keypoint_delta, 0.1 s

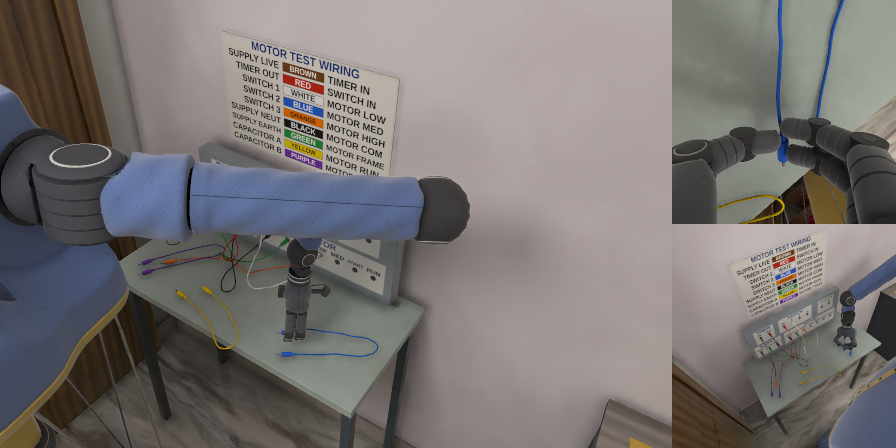R -80 1136 1003, -10 99 -10, 8 -9 -99, 2, tips 0 -15 159, 15 5 160, -15 14 160. Camera 1178, 2 61 79, 100 -3 0

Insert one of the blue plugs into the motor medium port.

R503484504500501497497501506t500509495i500493497m500492496
